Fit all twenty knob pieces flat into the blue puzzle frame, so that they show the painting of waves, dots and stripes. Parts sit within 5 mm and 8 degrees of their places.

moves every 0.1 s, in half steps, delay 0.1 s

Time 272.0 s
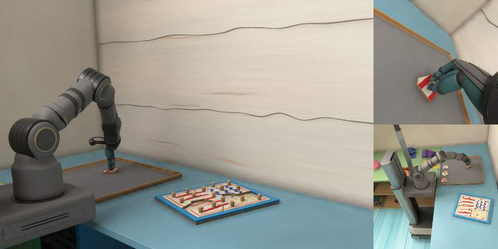C510 R419614675500600500482500598005t512530605i518548606m503549607e428525583

R502490499t498508498i500498500m500495497
R502480499t498509497m500494496
R500466500e504486489
R500454500e504482486
R502454499
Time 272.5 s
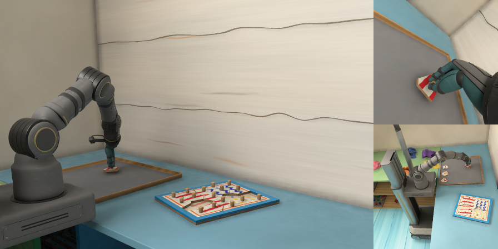C510 R419610675500600500482500598003t512532604i519547606m502549606e429523582

R502462499
R502478499
hold
hold
hold
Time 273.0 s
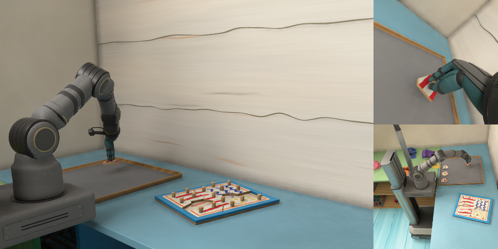C510 R419604675500600500482500598003t512533604i519547606m502549606e429521580

R508498493500502500500
R518498481499504498500
R541496456497510500500
R564496428494516500500
R590494400492522499500
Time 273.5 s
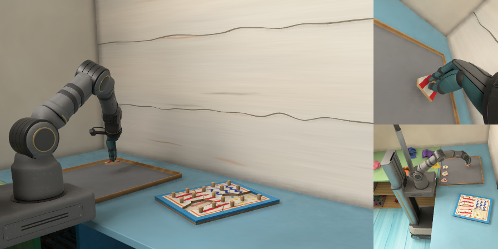C510 R425604669500600498487502599003t512533604i519547606m502549606e430517576

R607494382492524499500
R615496373492526499500
R618496370493528501500
R619498369494528500500
R618498367496528501500
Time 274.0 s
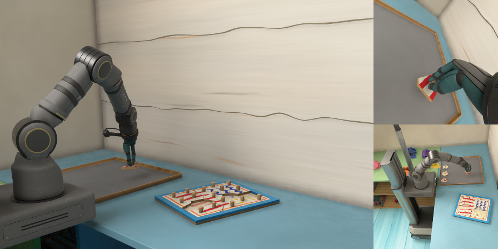C510 R448603642499600494506506600003t512533604i519547606m502549606e435508558

R618498367500528500500
R618500367502528499500
R618502367504526499500
R618502367506528498500
R618502367509528498500
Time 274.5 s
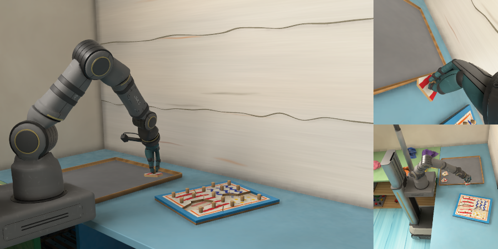C510 R472603614499600496526504596003t512533604i519547606m502549606e440506536

R618502367509528498500
R618502367509528498500
R616502369510528496500
R609504375509526495500
R598506387507524496500
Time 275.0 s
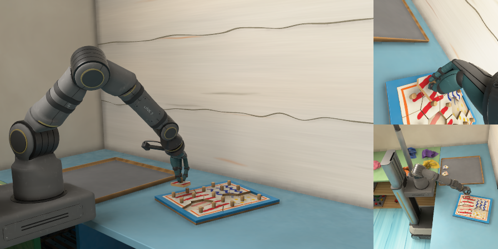C510 R496604586501600503545497589003t512533604i519547606m502549606e442512514

R580510409505520496500
R561514430503514497500
R538514456503508497500
R521508476502506499500
hold
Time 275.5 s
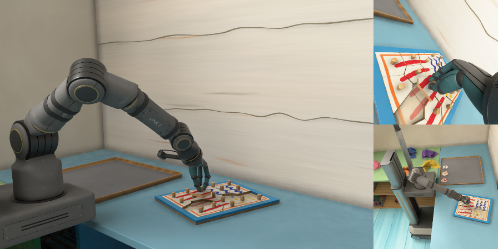C510 R508606572503600506554493584003t512533604i519547606m502549606e443519506

hold
R501500502
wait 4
R498500501
hold
hold
R501500502
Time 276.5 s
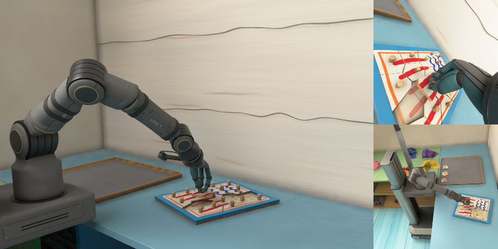C510 R508606571504600506554493584003t512533604i519547606m502549606e443518506

hold
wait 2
R500510500
R498522501
R498526501
R498522501
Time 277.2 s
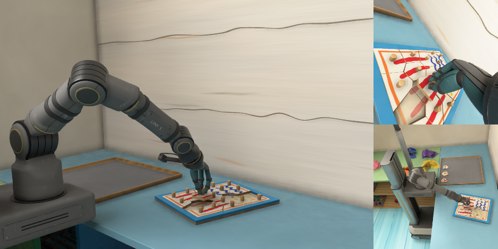C510 R508609571503600506554493584003t512533604i519547606m502549606e443519506

R500514500
R500506500
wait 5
R500502500
hold
R500508500
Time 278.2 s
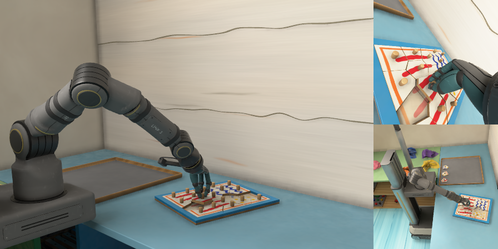C510 R508611571503600506554493584003t512533604i519547606m502549606e444521506

R500510500
R501510502
R503508500
hold
R503504500
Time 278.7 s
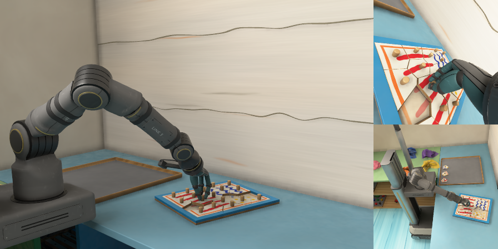C510 R508613571503600506554493584003t512533604i519547606m502549606e445522506

R501506502
R501506502
R500506500
hold
Rt498500500i498501499m501496499
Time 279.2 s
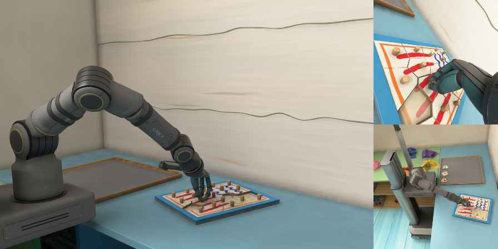C510 R509614571504600506554493584003t512533604i519547606m502550606e446523506

Rt498499500i497504500m502494499
Rt498498500i497506500m502491498
Ri498502499m502490497
Rt499503499i500498499m501489496
R498500501t500507498i501496499m500491494
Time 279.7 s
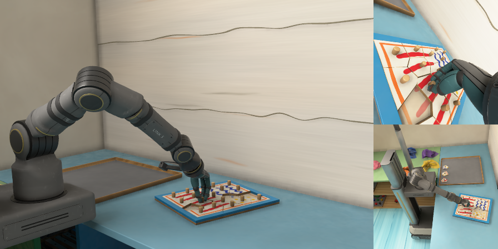C510 R509614571504600506555493584007t511528605i516550605m505546606e446523506

hold
hold
Rt498488499i499507500m501508500
Rt499488499i498507499m502507499
Rt499488499i497507499m503507499
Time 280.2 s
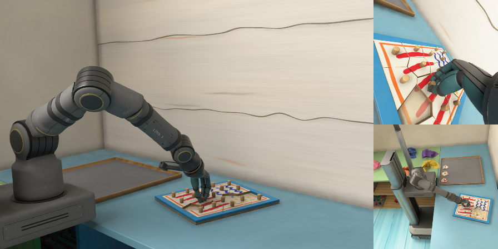C510 R509614571504600506555493584012t510525605i517551605m505548604e446523506

Rt499490499i499508500m503508499
Rt499498500i501506501m500509501
Rt500502500m498506502
Ri501501500
Rt500503500i501500500m498501501
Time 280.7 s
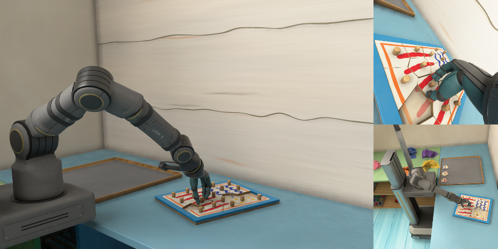C510 R508614571503600506554493584030t509517604i517560605m505560605e446523506

Rt500502500
hold
Rm499500500
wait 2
R500484500t504502500i500499500m500498499
R500470500t504506499i500496499m500497499
R498458504t503501500i500499500m500499500
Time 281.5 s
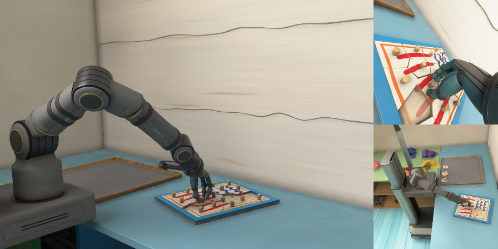C510 R508612571503600506554493584025t512521604i518559605m503559605e445522506

R492458509500496500500t501504500i500497500m500498500
R474468528500488500500t500498501i500501501m500501501
R451480551500478500500t500498501m500501500
R423492579498468501500
R401496600498458501500
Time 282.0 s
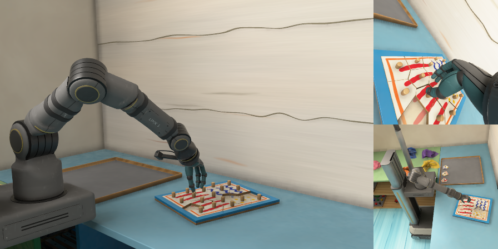C510 R503606577503600506548493588025t512521604i518558606m503559605e443518507

R387498610498452501500
R378500613498448501500
R374500608498448501500
R370500604498448501500
R368500595497448500500
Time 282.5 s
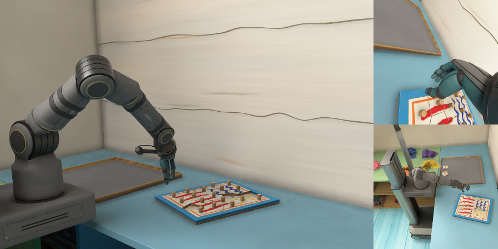C510 R476606603500600505510495599026t512520605i518558606m503559605e446516517

R367500588497448500500
R362500579497448500500
R358498572498448501500
R354498561498448501500e512508559
R352500553498448501500
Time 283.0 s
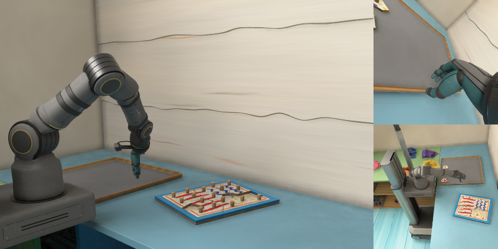C510 R447606620499600503472497596026t512520605i518559606m503559605e449516530

R350500544500448500500
R345500535499448498500
R340498526499448498500
R337498521499448498500
R336498513500448500500
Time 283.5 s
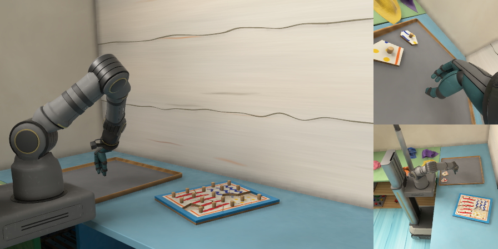C510 R414606628499600501438499579026t512520605i518559606m503559605e448516546

R337500508500450500500
R344502504498452501500
R357506501499456498500
R384510498500464500500
R411514498500474500500
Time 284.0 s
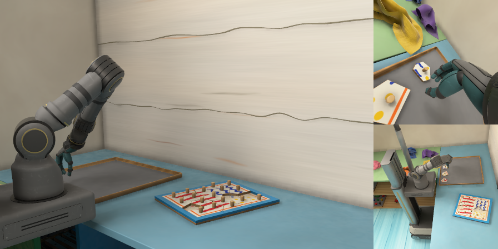C510 R382607630500600500415500553026t512520605i518559606m503559605e441517564

R445512498500484500500
R470510499500490500500
hold
hold
hold
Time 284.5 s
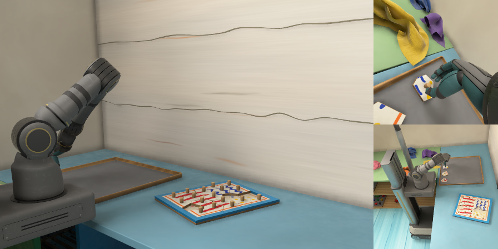C510 R374609630500600500411500546026t512520605i518559606m503559605e438518569

R500498500
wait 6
R503498497
hold
hold
hold
R502510499
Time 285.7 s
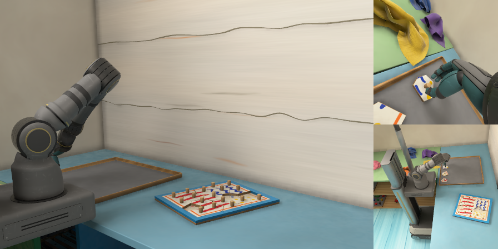C510 R374609630500600500411500546026t512520605i518559606m503559605e438518569

R500520497
R500526497
R502524499
R502516499
hold
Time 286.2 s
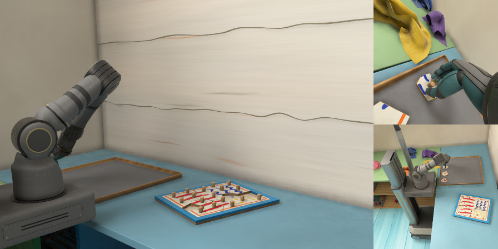C510 R374613630500600500411500546026t512520605i518559606m503559605e438520571

R500502500
hold
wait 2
Rt501511500i500493500m500493501
hold
Rt501510500m500493501
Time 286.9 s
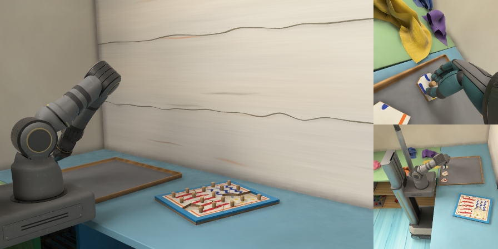C510 R374614630500600500411500546019t513524605i518556606m503556606e438520571

Ri500493499m500492499
hold
Rm500494499
Rt500503499i500496500m500493498
Rt499505498i500495499m501492497
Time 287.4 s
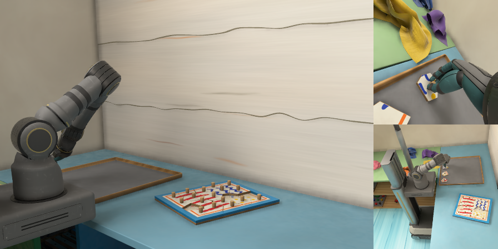C510 R374614630500600500411500546006t514530605i518548605m503548606e438520571

Rt499507497i500494499m501491496
Rt499509497i499494499m501492495
Rt499512496i499496499
Rt499515495i499498499m500494495
hold
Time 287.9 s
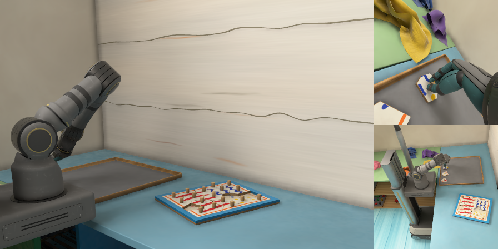C510 R374614630500600500411500546004t514529605i518545606m504546605e438520571

hold
hold
hold
hold
R502496499
R502490499
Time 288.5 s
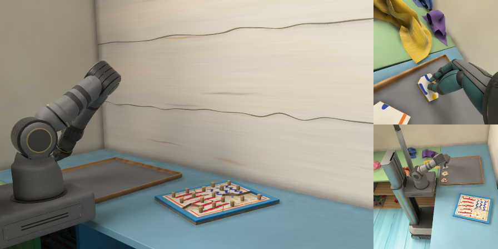C510 R374614630500600500411500546003t513531604i517547606m503548605e438520571

R502480499
R502464499
R502454499
R503456500
R500464500
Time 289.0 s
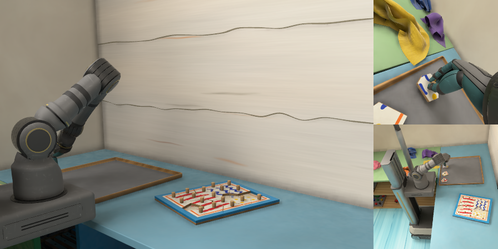C510 R374608630500600500411500546003t513531604i517547606m503548605e438517568

R501478502
R500488500t497500500i501501500m501498501
Rt496499501i501502500m501497501
Rt495498501i501503500m502495501
Rt496500500m501492499
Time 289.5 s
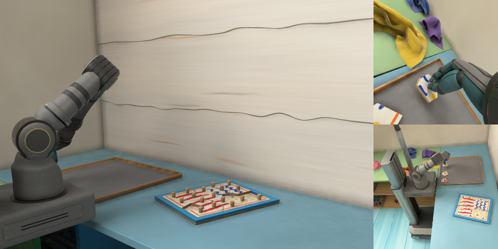C510 R374604630500600500411500546006t512530605i518547605m503549607e438516567

Rt498504499i499500500m501491497
Rt499509497m500492495 B500497500
B500489500
B500477500
Rt500508498m498500498 B499465500
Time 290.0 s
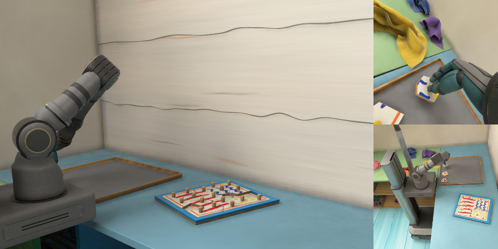C510 R376604628500600500411500546006t510528605i517548605m505547606e442516563

Rt501511496m498501498 B499455499
Rt501513495m498500498 B499447499
Rt502513495m499496497 B499441500
Ri501499500m500491496 B499437500
Rt500506498i501498500 B498436499
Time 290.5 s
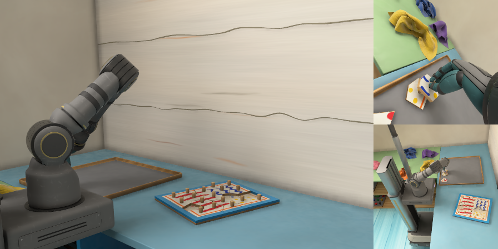C510 R395604608500600500411500546001t512536603i517548605m501552606e462516542

B498436499
B499439500
B499445500
B499452499
B499461499
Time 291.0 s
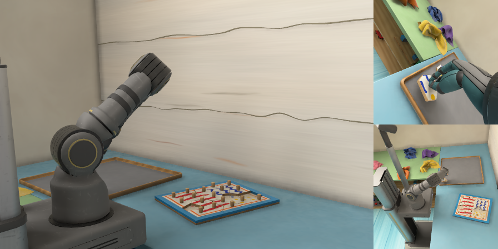C510 R418604584500600500411500546000t514536603i518547606m500550605e483516519

B500472500
B500484500
hold
hold
hold
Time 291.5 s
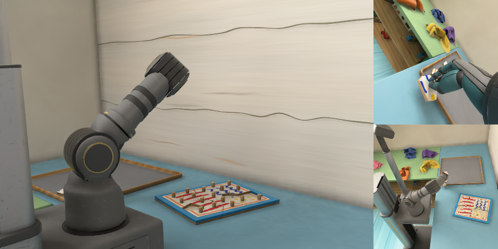C510 R425604576500600500412500547000t514536603i518547606m500550605e489516513

hold
hold
R507498502500504500500
R515496505499510498500
R539496514499526498500
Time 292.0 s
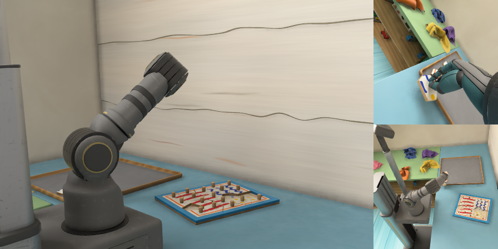C510 R425604577500600500412500548000t514536603i518547606m500550605e488516512

R562496522497542497500
R584496532497556497500
R600496538496566495500
R608494538495572494500
R611494538493574495500
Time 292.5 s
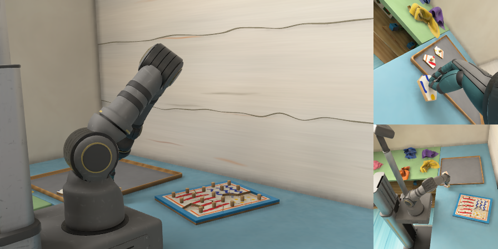C510 R438604581502600497430503571000t514536603i518547606m500550605e485510508

R611494536493574495500
R611494533492574497500
R613494529492576497500
R615494524493576498500
R616494520495576497500
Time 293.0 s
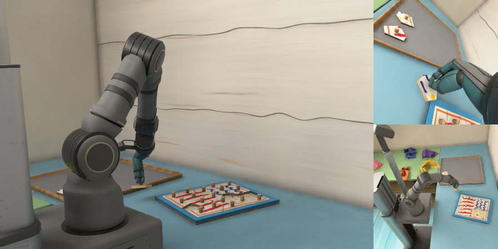C510 R462603588501599490478510597000t514536603i518547606m500550605e475503508

R617494515496574498500
R616494510497574500500
R616496505500574500500
R616500499502574499500
R617502493505574496500
